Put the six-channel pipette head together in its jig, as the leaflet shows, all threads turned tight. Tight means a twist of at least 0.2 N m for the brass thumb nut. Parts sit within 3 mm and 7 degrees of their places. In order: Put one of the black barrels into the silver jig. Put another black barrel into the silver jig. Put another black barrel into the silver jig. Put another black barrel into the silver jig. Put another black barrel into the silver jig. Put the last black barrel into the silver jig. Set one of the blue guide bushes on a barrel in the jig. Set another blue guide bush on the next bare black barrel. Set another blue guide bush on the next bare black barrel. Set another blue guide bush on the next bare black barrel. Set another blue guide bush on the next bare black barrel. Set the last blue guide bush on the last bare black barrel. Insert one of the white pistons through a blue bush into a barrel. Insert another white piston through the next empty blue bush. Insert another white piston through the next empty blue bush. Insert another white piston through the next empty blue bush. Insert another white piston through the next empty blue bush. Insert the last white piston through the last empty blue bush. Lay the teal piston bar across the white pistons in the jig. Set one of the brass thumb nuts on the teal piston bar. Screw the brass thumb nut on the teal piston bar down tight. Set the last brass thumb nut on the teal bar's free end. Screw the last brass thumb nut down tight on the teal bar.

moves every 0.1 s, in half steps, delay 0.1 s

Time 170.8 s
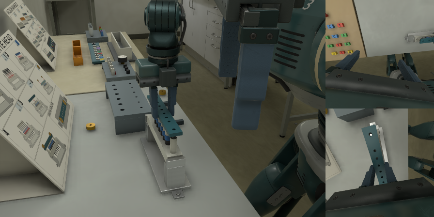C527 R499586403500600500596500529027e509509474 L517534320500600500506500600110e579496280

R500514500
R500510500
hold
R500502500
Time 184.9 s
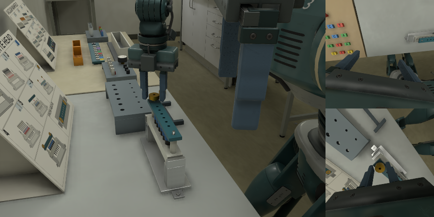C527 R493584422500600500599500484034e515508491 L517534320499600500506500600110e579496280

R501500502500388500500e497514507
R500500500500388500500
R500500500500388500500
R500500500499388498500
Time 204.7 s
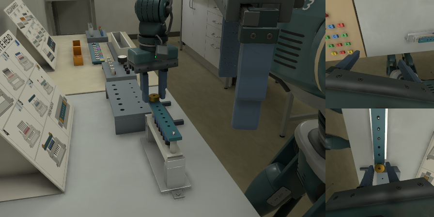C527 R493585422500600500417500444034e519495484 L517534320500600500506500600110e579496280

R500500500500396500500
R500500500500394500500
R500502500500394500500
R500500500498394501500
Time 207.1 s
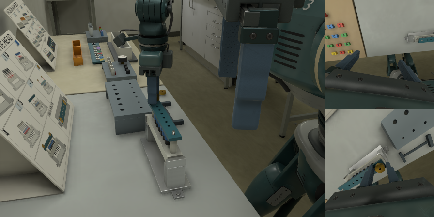C527 R493585422500600500511500599034e513517493 L517534320500600500506500600110e579496280

hold
hold
R500500500500506500500e501492497
R500500500500544500500e502488499
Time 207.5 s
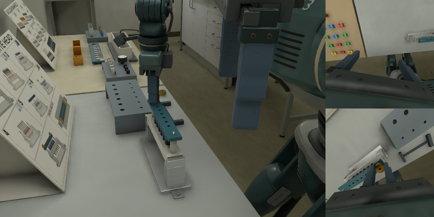C527 R493585422500600500512500599024e513517493 L517534320500600500506500600110e579496280

R500500500500584500500
R500500500500602500500
R500500500500606500500e503484493
R500500500500606500500
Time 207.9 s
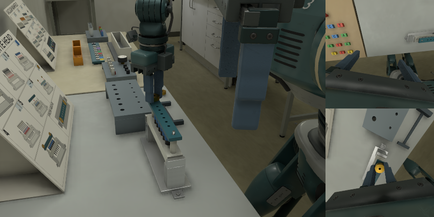C527 R493585422500600500566500576024e513515493 L517534320500600500506500600110e579496280

R500500500500606500500
R499500498500606500500
R499500498500606500500e502482492
R499500498500606500500
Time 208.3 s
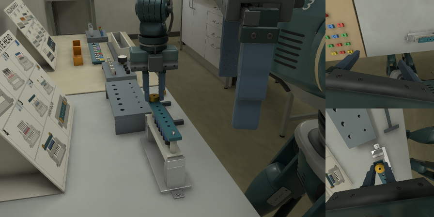C527 R493585422500600500600500507024e514512492 L517534320499600500506500600110e579496280

R499500498500606500500
R499500498500606500500
R499500498500604500500e504478488
R499500498500606500500
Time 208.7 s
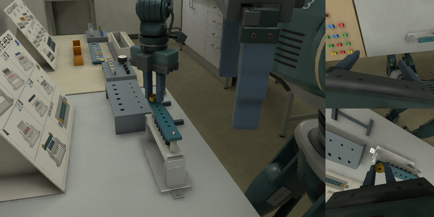C527 R493585422500600500575500434024e515508491 L517534320500600500506500600110e579496280

R497500499500606500500
R497500499500606500500
R497500499500602500500e506478487
R497500499500586500500
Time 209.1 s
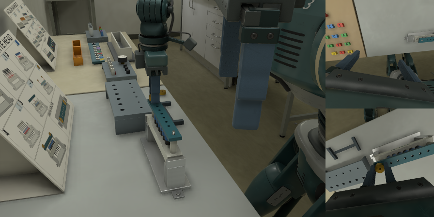C527 R493585422500600500507500400024e516504489 L517534320499600500506500600110e579496280

R497500499500568500500
R497500499500558500500
R497500499500556500500
R497500499500558500500
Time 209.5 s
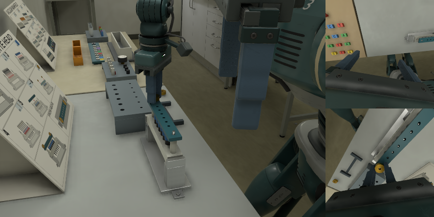C527 R493585422500600500459500409024e517500487 L517534320499600500506500600110e579496280

R497500499500560500500
R499500498500560500500
R499500498500554500500e507482488
R499500498500534500500
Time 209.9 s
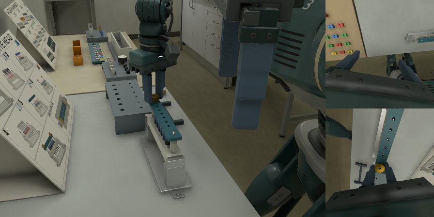C527 R493585422500600500425500434027e518498485 L517534320500600500506500600110e579496280

hold
hold
R499500498498500501514
hold
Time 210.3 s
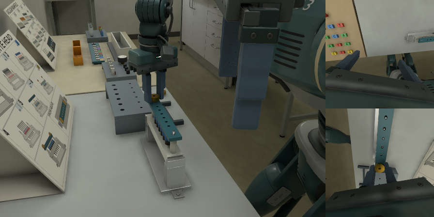C527 R493585422500600501419500441026e518496484 L517534320500600500506500600110e579496280

R499500498500500500500
R500500500
R501498502
R501484502
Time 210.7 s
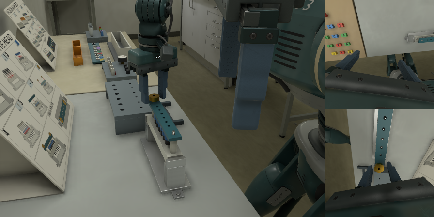C527 R493585422500600500419500442040e518496484 L517534320500600500506500600110e579496280

R502468506499498498500
R501464528495490496500
R501470554490480492500
R503490576486474490500
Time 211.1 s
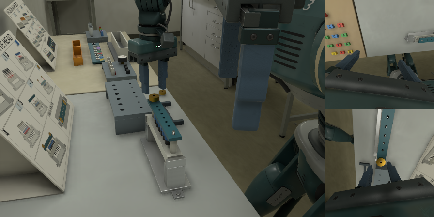C527 R493579426502600498422500437040e521495488 L517535320500600500506500600110e579496280

R505510587487470487500
R505522589488468484500
R506528591488466484500
R506532591489466486500
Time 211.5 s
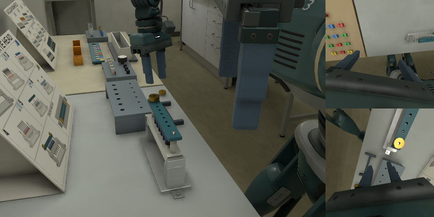C527 R494581444514598489438500422040e527503507 L517534320500600500506500600110e579496280

R505534594490468485500e527538547
R505534594491468482500
R507534593493466481500
R507536593494466483500
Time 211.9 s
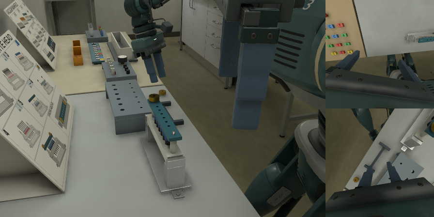C527 R495588464529595487458500409040e533512518 L517534320499600500506500600110e579496280

R505536594494468483500
R505536594495468482500e504542514
R505538594497466481500
R505544594498468482500
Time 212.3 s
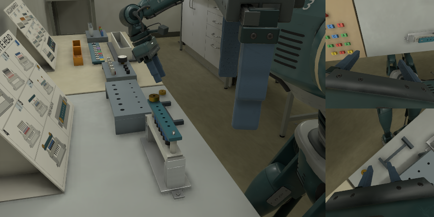C527 R497596485544589492482500402040e535521522 L517534320499600500506500600110e579496280

R504548588499470484500
R505548568499476487500
R502542544501484490500
R500530522
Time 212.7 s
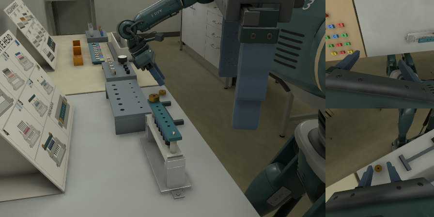C527 R498606501555583500501499400040e533528522 L517534320499600500506500600110e579496280

R499518506
hold
hold
R500500500
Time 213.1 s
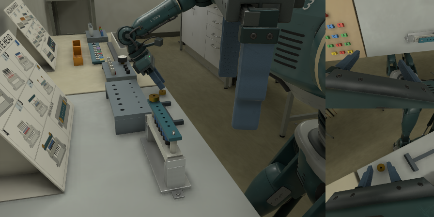C527 R497609503556583502503500400040e531530521 L517534320500600500506500600110e579496280

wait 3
R502508499
R504518500
R504528500
R503530501
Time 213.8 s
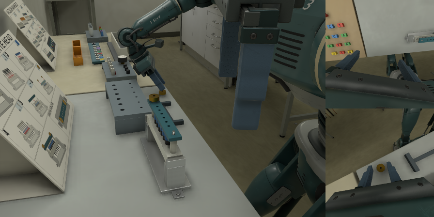C527 R498611503556583502503500400040e531531521 L517534320500600500506500600110e579496280

R500522500
R500512500
hold
R500502500
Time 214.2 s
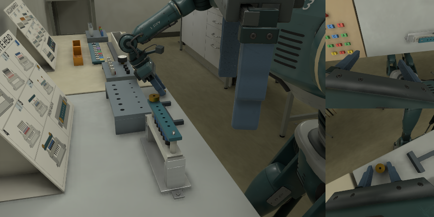C527 R498616503556583502503500400040e530533520 L517534320500600500506500600110e579496280

hold
hold
R500500500500500500460
hold
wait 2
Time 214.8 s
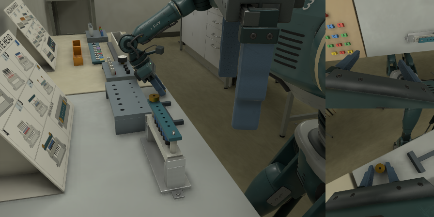C527 R498616503556583502503500400029e530533520 L517534320500600500506500600110e579496280

hold
hold
R500498500
R500484500
R501466497
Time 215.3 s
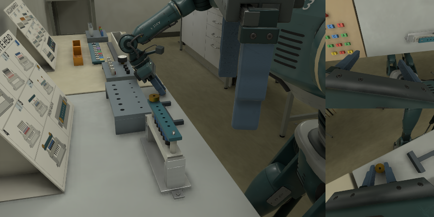C527 R498616503556583502503500400025e530533520 L517534320500600500506500600110e579496280

R500444486e508468505
R502428470500502500500e507460503
R502424451500506500500
R504432436499508498500
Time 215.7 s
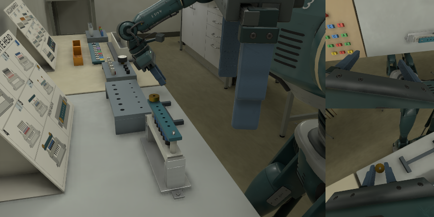C527 R498603499555583501502500400025e532527521 L517534320500600500506500600110e579496280

R506442420499508498500
R506452409499508498500
R504462402500510500500
R505468400500512500500
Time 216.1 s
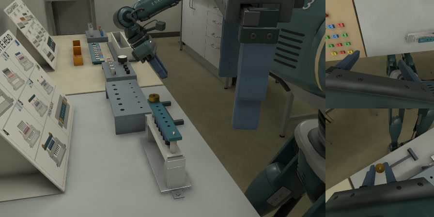C527 R500591481556583498495500400025e531522519 L517534320500600500506500600110e579496280

R507472396499512498500e471482466
R507474396499510498500e471478462
R507474396500510500500
R506474394498512501500
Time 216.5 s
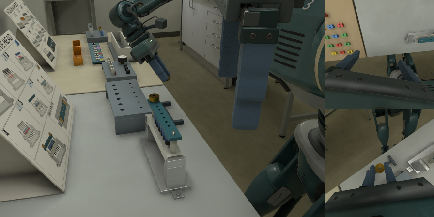C527 R501585459556583493487501401025e525518512 L517534320500600500506500600110e579496280

R504474395498512501500
R506474394500510500500
R506474394500510500500
R506474394499512498500e472482437
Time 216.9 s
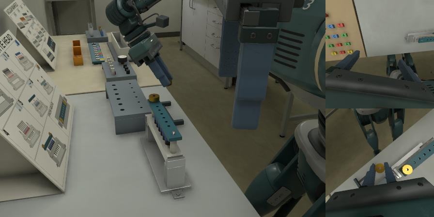C527 R503579436555583489480501402025e518515501 L517534320500600500506500600110e579496280

R504474395497512499500
R504476395498512501500
R507476396500512500500
R505478397500510500500
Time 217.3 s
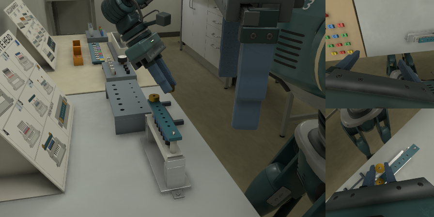C527 R504574413554583484471500404025e512512487 L517534320500600500506500600110e579496280

R505480397498510501500
R506484401498510501500
R506494409500510500500
R504506421500510500500
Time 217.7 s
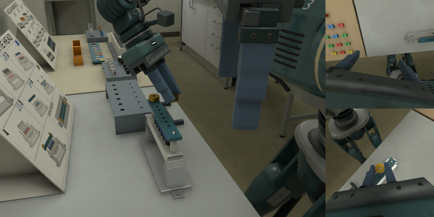C527 R505570391552583480464500407025e509511471 L517534320500600500506500600110e579496280

R504522450
R500532478
R500526496
R500514500
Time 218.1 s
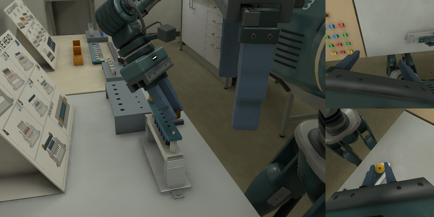C527 R506575382551583478461500408025e507513462 L517534320500600500506500600110e579496280

R500506500500500500500
R498502501
hold
hold
hold
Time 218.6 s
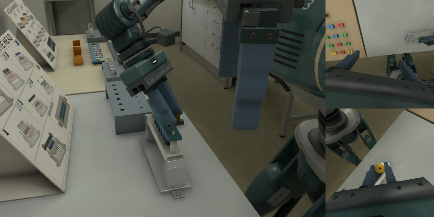C527 R506576382551583478461500408025e507514462 L517534320500600500506500600110e579496280

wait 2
R501514502
R501526502
R500524500
R500514500
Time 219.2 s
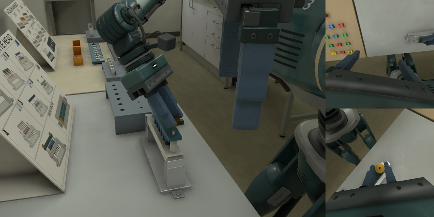C527 R506579382551583478461500408025e507516462 L517534320500600500506500600110e579496280

R500510500
R500508500
R500508500
R500508500
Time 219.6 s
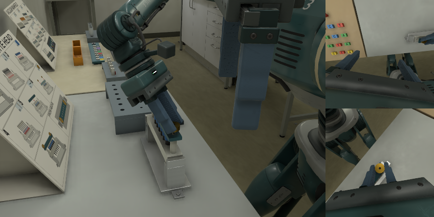C527 R506582382552583478461500408025e506517461 L517534320500600500506500600110e579496280

hold
hold
R498502501500500500510
hold
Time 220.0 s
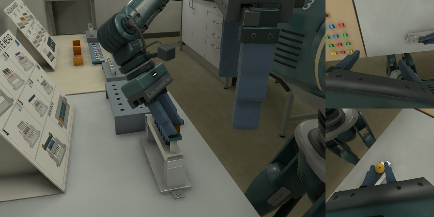C527 R506583382552583478461500408025e506518461 L517534320500600500506500600110e579496280

hold
hold
R502500499501500502500
R502500499506500513500
